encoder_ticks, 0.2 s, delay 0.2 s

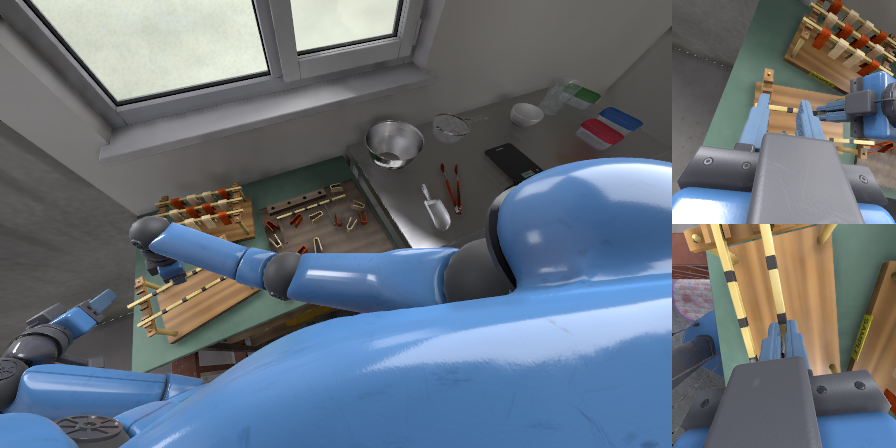R joints -51 48 53 13 -89 -49, 453 325 175, -6 29 -95, 98 19 0, 8. L joints 54 2 140 37 -106 -21, 401 438 290, 72 0 -70, 14 -98 14, 34. Torso joints 718. Base. Camera 92 -26 827, 47 -19 -86, -38 -92 0
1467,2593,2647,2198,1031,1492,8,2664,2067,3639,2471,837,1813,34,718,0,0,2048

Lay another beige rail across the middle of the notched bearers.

1468,2591,2612,2198,1067,1483,0,2664,2067,3639,2471,837,1813,34,718,0,0,2048
